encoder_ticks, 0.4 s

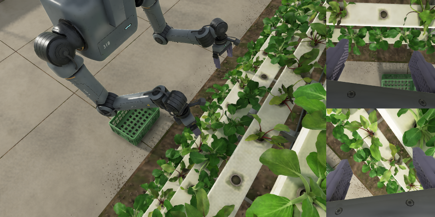R joints 14 -5 -24 108 27 -102 117, 511 -58 1210, 30 23 -93, 86 -49 16, 94. L joints 0 14 5 118 56 -105 115, 441 396 1180, 34 4 -94, -16 -98 -10, 94. Torso joints 716. Base. Camera 684 -482 2096, -32 40 -86, 81 58 -3
2207,1989,1779,3274,2356,883,3375,94,2053,2208,2103,3387,2683,849,3352,94,716,0,0,2048

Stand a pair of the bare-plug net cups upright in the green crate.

2330,2030,1778,3286,2408,811,3547,94,2181,2229,2084,3278,2719,884,3490,94,717,0,0,2048
